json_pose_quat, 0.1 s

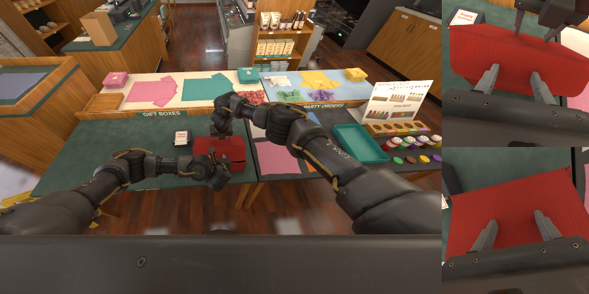R 640 0 992, 26 2 -97, 7 -100 0, 70. L 507 21 1004, 80 6 -60, 7 -100 0, 60. Base. Head 0 54. Camera 122 0 1631, 58 0 -81, 0 -100 0
{"right": {"position": [0.640, 0.000, 0.992], "rotation": [0.006, -0.991, -0.035, -0.129], "gripper": 0.070}, "left": {"position": [0.507, 0.021, 1.004], "rotation": [0.015, -0.894, -0.032, -0.446], "gripper": 0.060}, "base": [0.000, 0.000, 0.000], "head": [-0.001, 0.950]}

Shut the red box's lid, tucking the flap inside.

{"right": {"position": [0.639, -0.001, 0.991]}, "left": {"position": [0.512, 0.021, 0.994], "rotation": [0.017, -0.889, -0.032, -0.456]}, "head": [-0.002, 0.949]}
